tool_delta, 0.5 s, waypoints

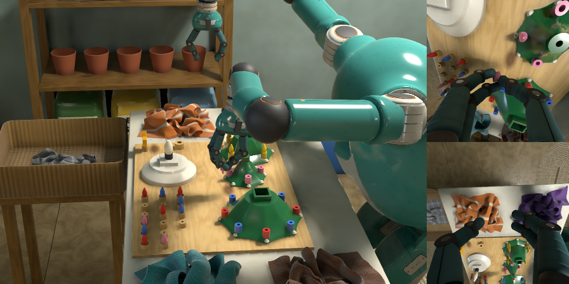R -13 749 1993, 0 100 0, 99 0 10, 47, tips 0 -32 145, 12 32 147, -12 31 147. L 37 858 1501, -18 97 -16, 95 22 21, 0, tips 0 8 143, 12 -12 147, -12 1 142. Base. Camera 1714, 0 47 88, 100 -1 0

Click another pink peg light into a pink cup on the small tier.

R500500500500500500501t500500500i500500500m500500500 L513576487501500490500t500486493i500520491m500505498 B500500500
